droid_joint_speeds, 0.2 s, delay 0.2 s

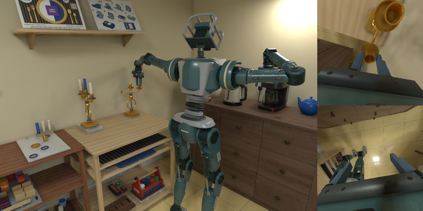R joints 114 84 -88 129 -71 108 -131, 299 -335 409, 0 0 -100, 0 -100 0, 110. L joints 7 105 -53 39 -43 76 117, 166 806 295, 0 0 -100, -3 100 0, 36. Torso joints 480. Base. Camera -1181 -810 696, 68 68 -28, 70 -71 -2

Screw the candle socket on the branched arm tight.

[0.00, 0.00, 0.00, 0.00, 0.00, 0.00, 0.00, 0.00, -0.19, 0.05, -0.03, 0.02, 0.22, -0.07, 1.45, 0.68, 0.000, 0.000, 0.000, 0.00]
